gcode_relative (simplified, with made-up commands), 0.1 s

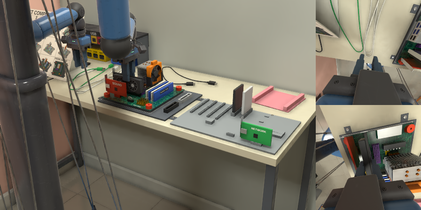R 374 -14 918, 0 1 -100, 100 0 0, 22. L 349 225 934, 0 0 -100, 0 -100 0, 26. Base. Camera -798 -1001 1489, 74 53 -42, 58 -82 -3

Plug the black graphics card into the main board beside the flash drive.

T1 G91 G1 X0.7 Y-0.3 Z-2.0 A0.5 B0.2 C0.0 S11.8
